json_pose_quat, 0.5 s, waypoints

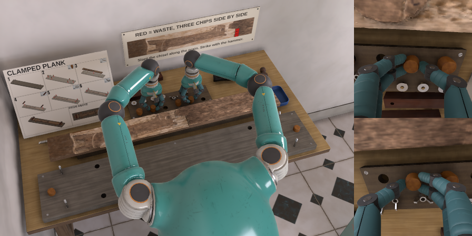R 639 -135 15, 1 -1 -100, 0 100 -1, 19, tips 0 -19 145, 12 17 147, -12 16 146. L 637 46 14, 0 1 -100, 1 100 1, 18, tips 0 17 145, 12 -19 147, -12 -18 146. Base. Camera -540 304 1376, 61 -19 -77, -30 -95 0
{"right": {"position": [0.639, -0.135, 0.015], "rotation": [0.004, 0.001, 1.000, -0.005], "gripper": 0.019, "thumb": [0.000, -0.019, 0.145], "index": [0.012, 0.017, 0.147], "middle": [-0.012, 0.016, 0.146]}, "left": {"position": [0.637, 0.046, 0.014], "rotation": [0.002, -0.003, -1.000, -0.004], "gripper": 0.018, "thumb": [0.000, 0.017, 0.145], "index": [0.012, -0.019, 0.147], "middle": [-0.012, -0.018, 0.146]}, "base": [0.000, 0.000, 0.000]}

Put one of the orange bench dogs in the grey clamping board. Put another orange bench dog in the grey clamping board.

{"right": {"position": [0.639, -0.135, 0.049], "gripper": 0.003, "thumb": [0.000, 0.002, 0.136], "index": [0.012, -0.001, 0.140], "middle": [-0.012, 0.001, 0.140]}, "left": {"position": [0.635, 0.043, 0.056], "gripper": 0.003, "thumb": [0.000, -0.004, 0.135], "index": [0.012, -0.002, 0.140], "middle": [-0.012, 0.000, 0.139]}}
